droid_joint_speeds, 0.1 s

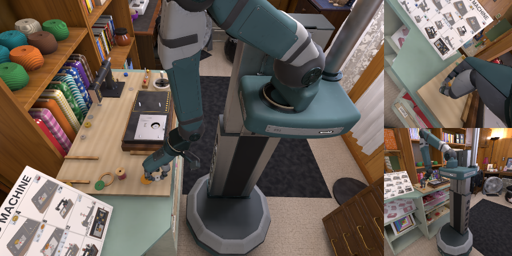R joints 73 49 138 -45 2, 200 -370 955, 1 -2 -100, 27 -96 2, 6, tips 16 33 124, 15 63 125, 7 45 63. Torso joints 838. Base. Camera 545 -262 1606, -66 1 -75, -2 100 2

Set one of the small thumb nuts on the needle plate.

[0.55, -0.18, 0.17, -0.01, 0.00, 1.00, 0.000, 0.000, 0.000, 0.000, 0.000, 0.000, 0.000, 0.000, 0.000, 0.000, 0.000, 0.000, 0.00]
